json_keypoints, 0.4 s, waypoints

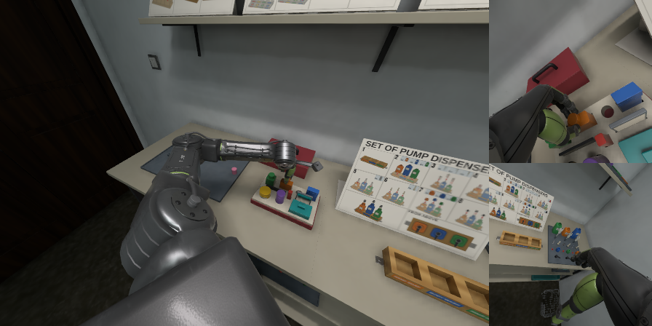R 333 -336 463, -1 0 -100, 100 0 -1, 96, tips 15 -12 123, 21 106 124, 4 106 125, -13 107 122, -28 104 102. L 479 383 92, 0 0 -100, -85 -52 0, 16, tips 15 -29 124, 24 -60 126, 6 -60 125, -10 -40 61, -21 -40 55. Base. Head 58 40. Camera 67 71 591, 41 64 -65, 85 -53 0
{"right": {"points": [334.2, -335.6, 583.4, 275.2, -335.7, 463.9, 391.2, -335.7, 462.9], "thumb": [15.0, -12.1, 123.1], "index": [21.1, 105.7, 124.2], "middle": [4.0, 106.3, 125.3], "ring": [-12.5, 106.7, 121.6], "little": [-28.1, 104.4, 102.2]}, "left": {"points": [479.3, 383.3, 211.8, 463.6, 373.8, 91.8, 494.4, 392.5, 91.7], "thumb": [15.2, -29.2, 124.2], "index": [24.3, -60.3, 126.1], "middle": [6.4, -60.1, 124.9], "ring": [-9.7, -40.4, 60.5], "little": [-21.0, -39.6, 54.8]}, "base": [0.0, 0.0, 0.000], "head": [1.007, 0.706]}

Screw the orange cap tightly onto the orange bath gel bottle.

{"right": {"points": [333.1, -334.7, 583.7, 274.9, -334.6, 463.8, 390.9, -334.7, 463.7], "thumb": [14.9, -12.0, 123.1], "index": [21.1, 105.6, 124.3], "ring": [-12.6, 106.7, 121.6]}, "left": {"points": [478.9, 383.8, 210.8, 469.0, 385.0, 90.8, 489.3, 381.7, 90.8], "thumb": [17.0, -46.5, 119.3], "index": [22.1, -49.4, 122.6], "middle": [5.9, -53.6, 122.4], "ring": [-9.6, -41.4, 57.0], "little": [-21.1, -40.6, 51.7]}, "base": [-0.3, 0.5, 0.000]}
